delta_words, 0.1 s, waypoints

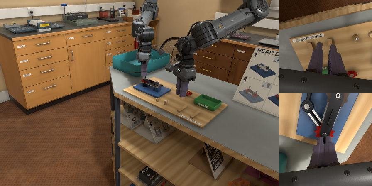R 42 449 1108, 0 100 -1, -21 -1 -98, 4. L 198 428 849, 0 100 0, -42 0 91, 16. Base. Camera 1409, 2 46 89, 100 -4 0

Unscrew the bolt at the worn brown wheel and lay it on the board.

R up 1 near 1 ccw 8 close 4 L right 0 B500500500
